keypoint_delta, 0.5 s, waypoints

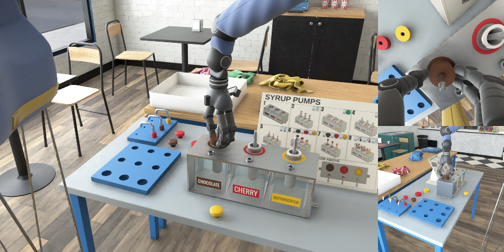R 87 549 1039, 0 100 -1, 45 -1 -89, 49, tips 0 -36 177, 15 36 179, -15 36 178. Base. Camera 727, -1 44 90, 100 2 0

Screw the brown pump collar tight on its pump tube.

R501501500539499490460500513t500520494i500483495m500484496 B500500500
